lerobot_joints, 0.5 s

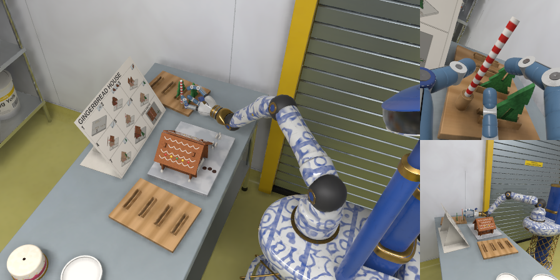R joints 52 77 20 71 143 53 -88, 715 -430 111, 95 -30 1, -30 -95 0, 38, tips 0 -27 147, 24 14 147, -23 13 147. Torso joints 496. Base. Camera 148 787 1313, 23 -63 -74, -93 -38 3
{"j1.pos": 52.4, "j2.pos": 77.1, "j3.pos": 20.0, "j4.pos": 71.0, "j5.pos": 143.5, "j6.pos": 53.0, "j7.pos": -87.9, "grip.pos": 27, "thumb_x.pos": 0.0, "thumb_y.pos": -26.9, "thumb_z.pos": 146.7, "index_x.pos": 23.5, "index_y.pos": 13.5, "index_z.pos": 146.8, "middle_x.pos": -23.1, "middle_y.pos": 13.3, "middle_z.pos": 146.9, "t1.pos": 496.4, "forward.pos": 0.0, "left.pos": 0.0, "turn_left.pos": 0.0}

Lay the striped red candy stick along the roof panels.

{"j1.pos": 49.7, "j2.pos": 80.6, "j3.pos": 20.1, "j4.pos": 61.5, "j5.pos": 142.5, "j6.pos": 48.2, "j7.pos": -85.0, "grip.pos": 21, "thumb_x.pos": 0.0, "thumb_y.pos": -22.9, "thumb_z.pos": 146.7, "index_x.pos": 19.7, "index_y.pos": 11.3, "index_z.pos": 146.8, "middle_x.pos": -19.5, "middle_y.pos": 11.3, "middle_z.pos": 146.9, "t1.pos": 496.4, "forward.pos": 0.0, "left.pos": 0.0, "turn_left.pos": 0.0}
